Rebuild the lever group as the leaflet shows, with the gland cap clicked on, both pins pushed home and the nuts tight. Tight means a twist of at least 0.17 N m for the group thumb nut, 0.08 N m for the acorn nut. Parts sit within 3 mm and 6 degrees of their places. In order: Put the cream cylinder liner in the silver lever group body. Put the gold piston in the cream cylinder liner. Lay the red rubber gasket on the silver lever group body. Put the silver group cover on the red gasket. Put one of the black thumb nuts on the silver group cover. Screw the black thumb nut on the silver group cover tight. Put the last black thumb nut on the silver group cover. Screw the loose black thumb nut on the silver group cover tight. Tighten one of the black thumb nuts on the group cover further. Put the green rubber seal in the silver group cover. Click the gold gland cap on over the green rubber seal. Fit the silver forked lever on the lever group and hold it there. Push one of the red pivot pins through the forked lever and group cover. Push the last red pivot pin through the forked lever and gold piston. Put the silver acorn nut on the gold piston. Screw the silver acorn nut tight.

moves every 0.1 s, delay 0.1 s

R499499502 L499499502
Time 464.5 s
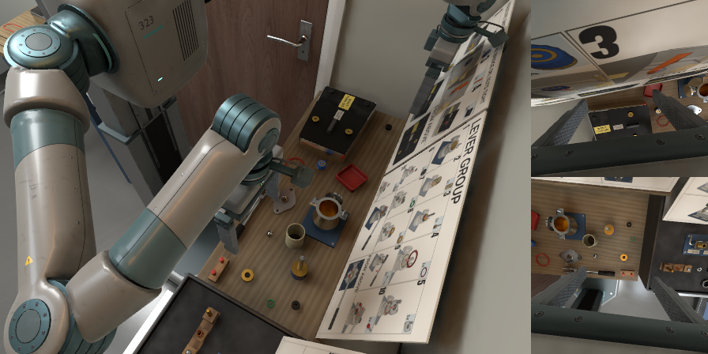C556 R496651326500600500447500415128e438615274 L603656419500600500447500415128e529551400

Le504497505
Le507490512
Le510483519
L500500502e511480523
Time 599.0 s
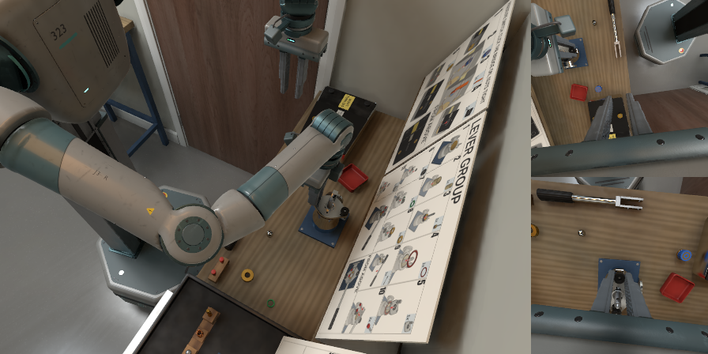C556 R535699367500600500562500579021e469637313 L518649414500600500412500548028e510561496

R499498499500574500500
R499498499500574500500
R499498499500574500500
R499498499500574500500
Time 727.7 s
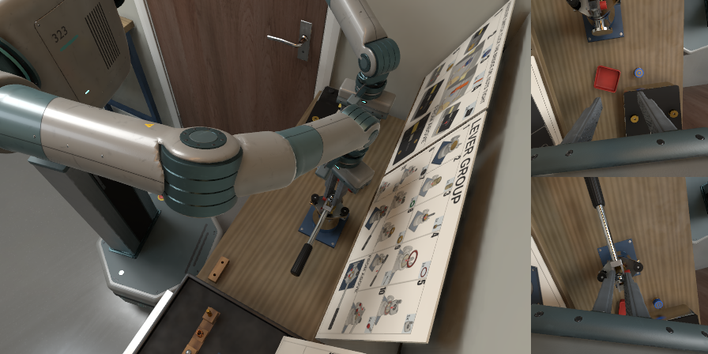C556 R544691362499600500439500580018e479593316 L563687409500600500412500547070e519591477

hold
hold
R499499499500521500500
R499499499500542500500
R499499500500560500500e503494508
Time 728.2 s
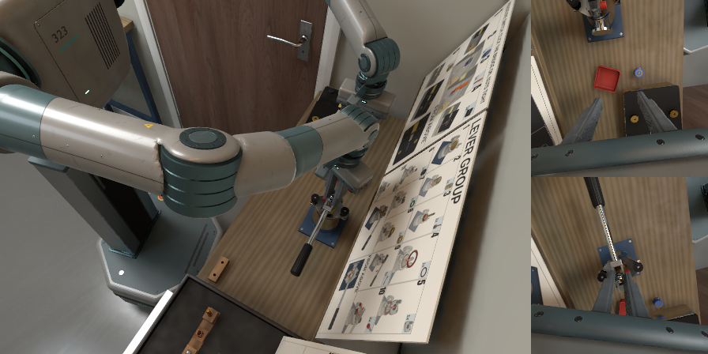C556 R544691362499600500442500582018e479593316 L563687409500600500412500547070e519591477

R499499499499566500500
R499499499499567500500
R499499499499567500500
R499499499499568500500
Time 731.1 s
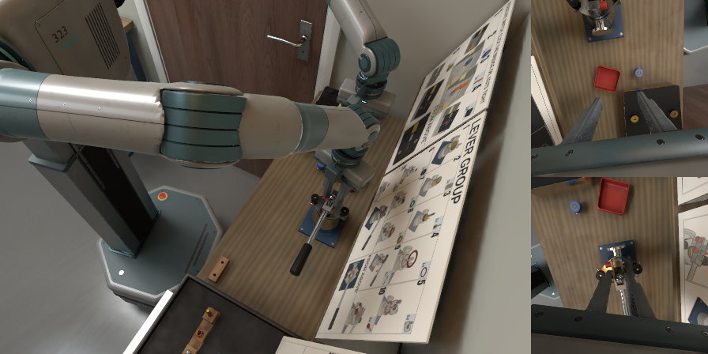C556 R544691362499600500568501427028e481580324 L563687409500600500412500547070e519591477

R499497499500500500497
R499486499
R498473500
R498464500
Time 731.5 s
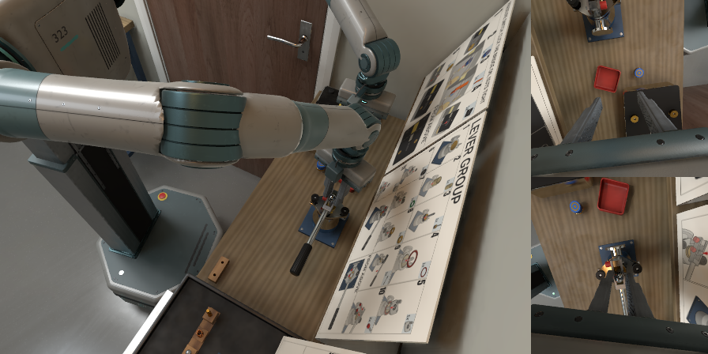C556 R545689362499600500568501427025e481579324 L563687409500600500412500547070e519591477

R498464500
R498474500
R498486499500500500540
R499494499500500500540
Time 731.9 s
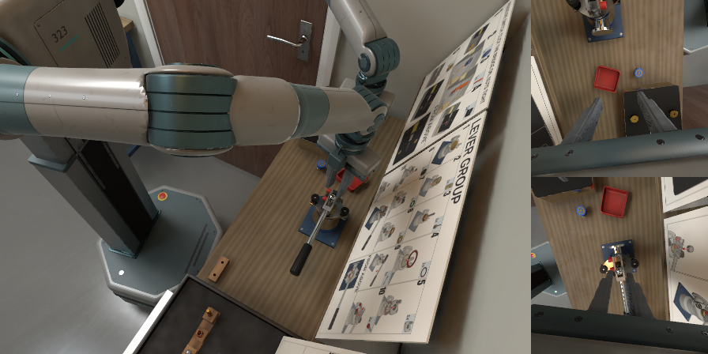C556 R544679362499600500568500427025e479572323 L563687409500600500412500547070e519591477

R499498500500500500540
hold
R498499500
hold
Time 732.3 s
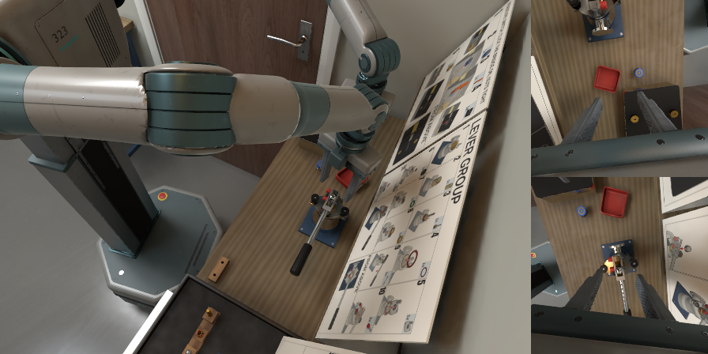C556 R544678362499600500568501427065e479572323 L563687409500600500412500547070e519591477

hold
hold
hold
hold
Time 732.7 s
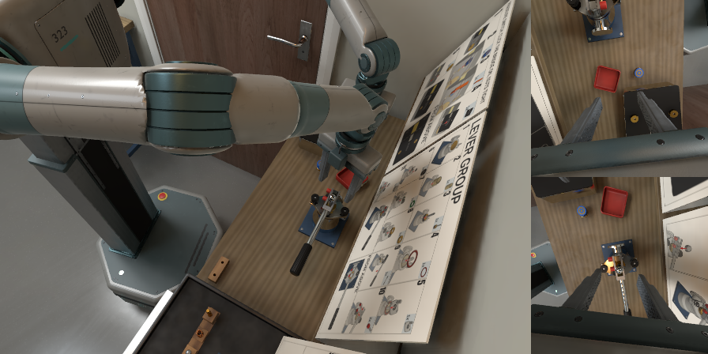C556 R544678362499600500568501427070e479571323 L563687409500600500412500547070e519591477

hold
hold
hold
hold
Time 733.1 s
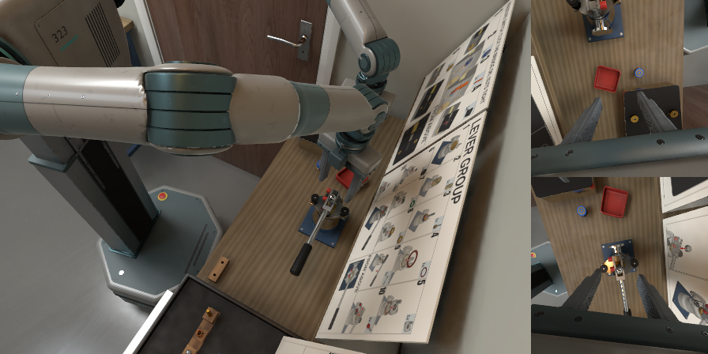C556 R544678362499600500568501427070e479571323 L563687409500600500412500547070e519591477

done
